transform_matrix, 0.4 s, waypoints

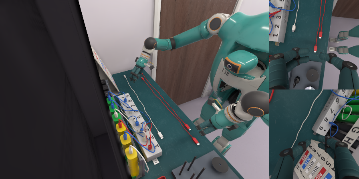R 493 -372 124, 53 8 -85, 73 47 50, 19, tips 0 -18 145, 12 18 147, -12 18 146. L 411 90 131, 6 -38 -92, -100 0 -6, 22, tips 0 21 130, 12 -19 131, -12 -19 130. Base. Camera 808 253 633, -34 -68 -65, -88 47 -4
right matrix: -0.437 0.730 0.525 0.493 0.879 0.470 0.078 -0.372 -0.190 0.496 -0.847 0.124; gripper: 0.019; thumb: 0.000 -0.018 0.145; index: 0.012 0.018 0.147; middle: -0.012 0.018 0.146
left matrix: -0.024 -0.998 0.057 0.411 -0.926 0.001 -0.378 0.090 0.378 -0.061 -0.924 0.131; gripper: 0.022; thumb: 0.000 0.021 0.130; index: 0.012 -0.019 0.131; middle: -0.012 -0.019 0.130
base: 0.000 0.000 0.000

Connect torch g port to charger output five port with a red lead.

right matrix: -0.150 0.935 0.322 0.420 0.988 0.150 0.026 -0.441 -0.024 0.322 -0.946 0.109; gripper: 0.012; index: 0.012 0.016 0.147; middle: -0.012 0.016 0.147
left matrix: -0.066 -0.998 0.023 0.410 -0.985 0.061 -0.161 0.091 0.159 -0.033 -0.987 0.100; thumb: 0.000 0.020 0.130; middle: -0.012 -0.019 0.131
base: -0.001 -0.001 0.000
